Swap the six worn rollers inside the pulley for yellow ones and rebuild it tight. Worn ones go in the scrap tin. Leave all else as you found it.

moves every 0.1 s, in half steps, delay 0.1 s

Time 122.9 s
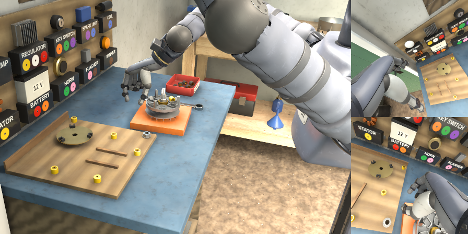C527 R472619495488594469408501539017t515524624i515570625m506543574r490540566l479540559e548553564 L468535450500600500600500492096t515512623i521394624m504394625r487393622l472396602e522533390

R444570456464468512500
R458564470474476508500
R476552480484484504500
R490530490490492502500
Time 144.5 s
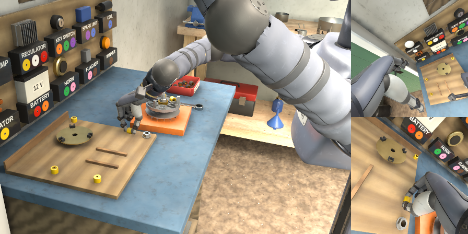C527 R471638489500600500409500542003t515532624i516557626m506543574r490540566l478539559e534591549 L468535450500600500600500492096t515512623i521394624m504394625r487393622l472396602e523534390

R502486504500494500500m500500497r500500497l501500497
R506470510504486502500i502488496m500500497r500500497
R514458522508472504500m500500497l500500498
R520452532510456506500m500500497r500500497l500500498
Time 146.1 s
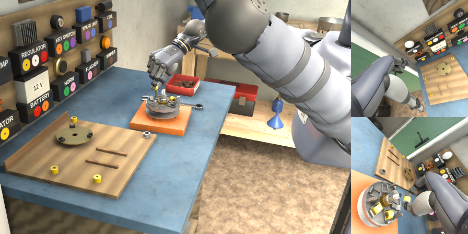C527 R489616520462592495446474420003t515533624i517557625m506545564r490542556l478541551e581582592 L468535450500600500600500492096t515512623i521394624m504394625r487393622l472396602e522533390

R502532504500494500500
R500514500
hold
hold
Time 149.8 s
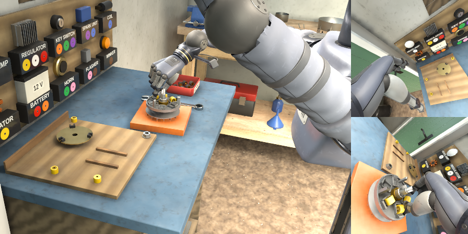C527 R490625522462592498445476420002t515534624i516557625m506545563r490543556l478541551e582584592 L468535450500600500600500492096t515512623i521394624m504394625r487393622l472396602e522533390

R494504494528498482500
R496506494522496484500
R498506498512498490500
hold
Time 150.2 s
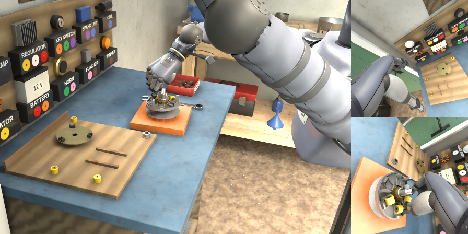C527 R489625521473595515444497417002t515533624i516557625m506545563r490543556l478541551e573581589 L468535450500600500600500492096t515512623i521394624m504394625r487393622l472396602e522533390

hold
hold
hold
R502498500496500502500
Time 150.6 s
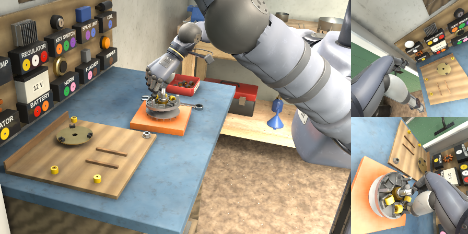C527 R489625521474595517444500417002t515534624i516557625m506545563r490543556l478541551e572581588 L468535450500600500600500492096t515512623i521394624m504394625r487393622l472396602e522533390

R504490502490502508500
R504486506480504514500e542502520
R504484508472504518500
R506488508474504518500
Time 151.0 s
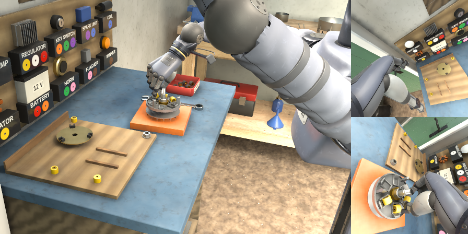C527 R490623522470595511443491418002t515533624i516557625m506545563r490543556l478541551e576581590 L468535450500600500600500492096t515512623i521394624m504394625r487393622l472396602e522533390

R506496506480504514500
R502500502488502508500
hold
hold
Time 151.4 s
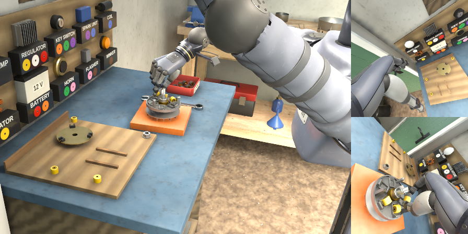C527 R490622522461592498443474422002t515533624i516557625m506545563r490543556l478541551e584583593 L468535450500600500600500492096t515512623i521394624m504394625r487393622l472396602e522533390

hold
R498506498500498502500
R498514498
R498516498
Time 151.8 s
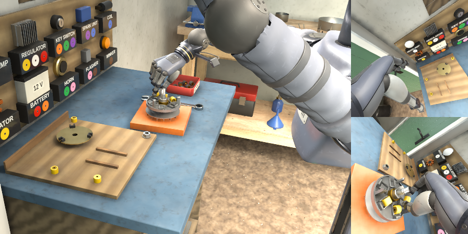C527 R490623522459591497444472422002t515533624i516557625m506545563r490543556l478541551e584584593 L468535450500600500600500492096t515512623i521394624m504394625r487393622l472396602e522533390

R500510500
R502504500504504498500
R502502502508506494500
R498502498518504486500
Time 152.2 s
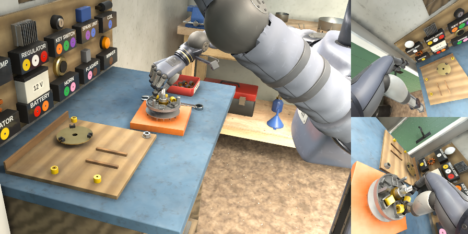C527 R490625522460592498443473422002t515534624i516557625m506545563r490543556l478541551e583584593 L468535450500600500600500492096t515512623i521394624m504394625r487393622l472396602e522533390

R496502496526502480500
R494504494528500480500
R496506494522498484500
R498506496512496490500
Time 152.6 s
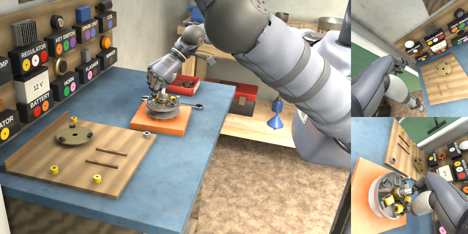C527 R489625522472595515440495420002t515533624i516557625m506545563r490543556l478541551e575582590 L468535450500600500600500492096t515512623i521394624m504394625r487393622l472396602e522533390

R500504500504498496500
R502504500
hold
hold
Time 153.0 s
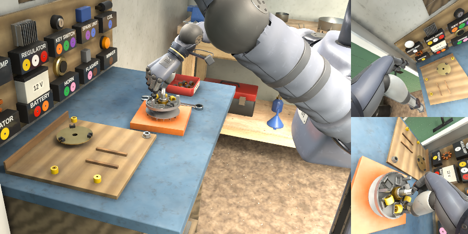C527 R489625522475595519440500420002t515534624i516557625m506545563r490543556l478541551e572581588 L468535450500600500600500492096t515512623i521394624m504394625r487393622l472396602e522533390

hold
hold
R502498502494500502500
R502490502488502508500
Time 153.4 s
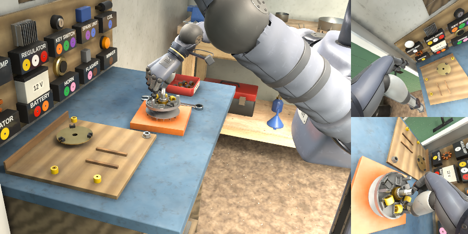C527 R489625522475595519440500420002t515534624i516557625m506545563r490543556l478541551e572581588 L468535450500600500600500492096t515512623i521394624m504394625r487393622l472396602e522533390

R504486504480502514500
R506484506474502520500
R506488508476504520500
R504496506480504516500
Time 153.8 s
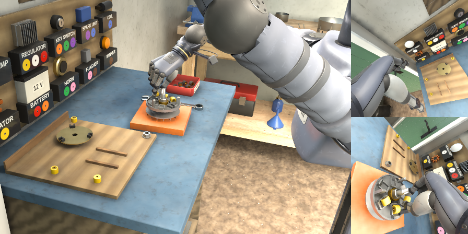C527 R490622522464593505440481422002t515533624i516557625m506545563r490543556l478541551e579583591 L468535450500600500600500492096t515512623i521394624m504394625r487393622l472396602e522533390

hold
R500500500496500502500
hold
hold
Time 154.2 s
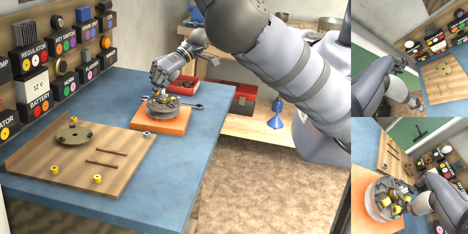C527 R490622522459591499440472425002t515533624i516557625m506545563r490543556l478541551e584584593 L468535450500600500600500492096t515512623i521394624m504394625r487393622l472396602e522533390

R500508500
R498516500500498500500
R498518498
R500512498
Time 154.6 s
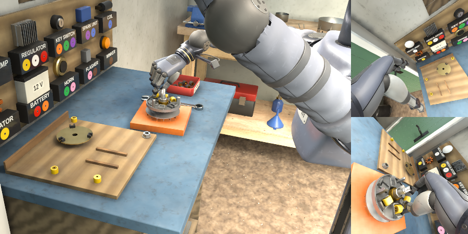C527 R490624522459591498441472424002t515533624i516557625m506545563r490543556l478541551e584585593 L468535450500600500600500492096t515512623i521394624m504394625r487393622l472396602e522533390

R502506500502504498500
R502504500508506494500t503512496
R498502498518504486500e470484492
R496504496526502478500
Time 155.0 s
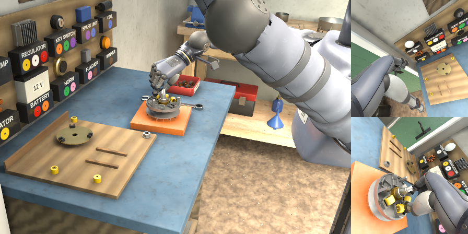C527 R490625522462593503438477425002t515534624i516558626m506545563r490543556l478541551e583585593 L468535450500600500600500492096t515512623i521394624m504394625r487393622l472396602e522533390

R494504494526498478500
R496506494522496482500
R500506498512498490500
hold
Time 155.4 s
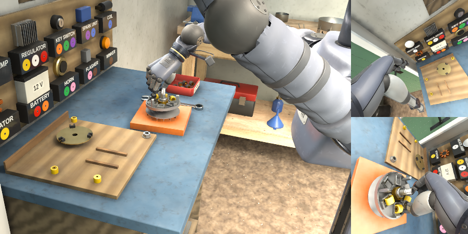C527 R489625522475595519438499422002t516534624i516558625m506545563r490543556l478541551e573581589 L468535450500600500600500492096t515512623i521394624m504394625r487393622l472396602e522533390

hold
hold
hold
hold
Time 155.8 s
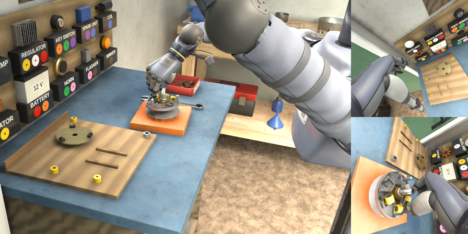C527 R490625522475595519437499422002t516534624i516558626m506545563r490543556l478541551e572581588 L468535450500600500600500492096t515512623i521394624m504394625r487393622l472396602e522533390

R500504500500500498500
R498498498502502492500
R498490498506504484500
R494484498510506474500
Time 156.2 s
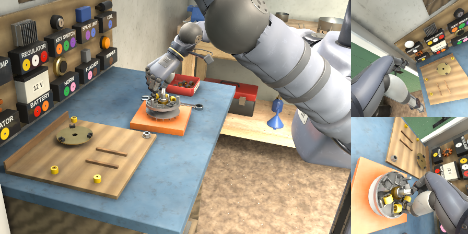C527 R490625522479596521437503423002t516534624i516558625m506545563r490543556l478541551e571580588 L468535450500600500600500492096t515512623i521394624m504394625r487393622l472396602e522533390

R492484498512508466500
R492488496512510468500
R496496496510508474500
R498498498506506486500t500512496
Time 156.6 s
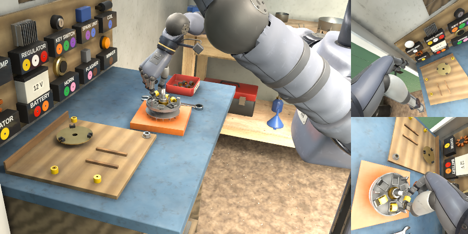C527 R489622522502596529435523428002t517534624i516558626m506545563r490543556l478541551e561576582 L468535450500600500600500492096t515512623i521394624m504394625r487393622l472396602e523533390

hold
R500500502500500500500
hold
R500500500
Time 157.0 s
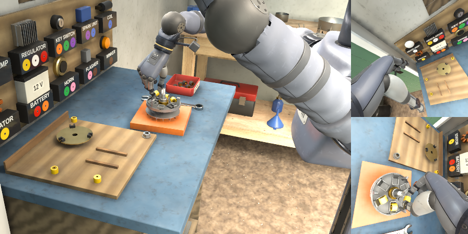C527 R489622522507595530435527429002t516534624i516558626m506545563r490543556l478541551e558575579 L468535450500600500600500492096t515512623i521394624m504394625r487393622l472396602e523533390

hold
R502506498504498504500
R502514498508494508500
R502516498
R500512500
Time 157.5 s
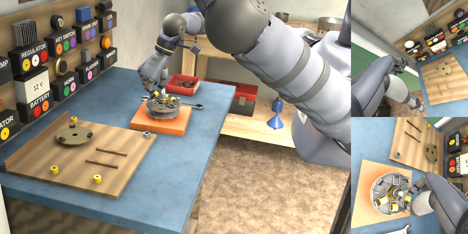C527 R489623522504594533436528429002t516534624i516558626m506545563r490543556l478541551e558575579 L468535450500600500600500492096t515512623i521394624m504394625r487393622l472396602e522533390

R500506500496496502500
R500502498492492506500
R502500500482494516500e536508526
R504500506474500522500
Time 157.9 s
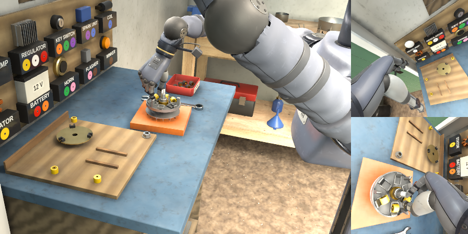C527 R489625521500595531437524426002t516534624i516558626m506545563r490543556l478541551e559577581 L468535450500600500600500492096t515512623i521394624m504394625r487393622l472396602e522533390

R506502508474504522500
R506504506480504516500
R504502504490502510500
hold
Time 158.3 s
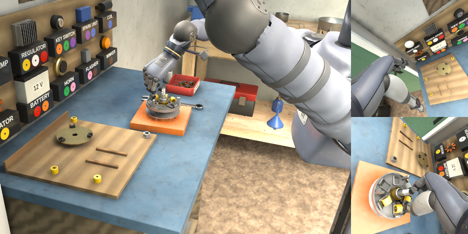C527 R489625522486598515435502424002t516534624i516558626m506545563r490543556l478541551e569580587 L468535450500600500600500492096t515512623i521394624m504394625r487393622l472396602e523534390

hold
hold
R502502502500512500500
R504502504500524500500
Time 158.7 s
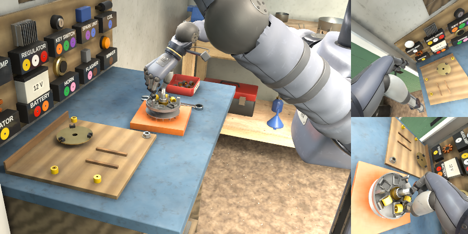C527 R489626522484598514434500425002t516534624i516558626m506545563r490543556l478541551e571580588 L468535450500600500600500492096t515512623i521394624m504394625r487393622l472396602e523534390

R506500506500538498500
R510500508500552498500
R512502508500560500500
R514502506500564500500
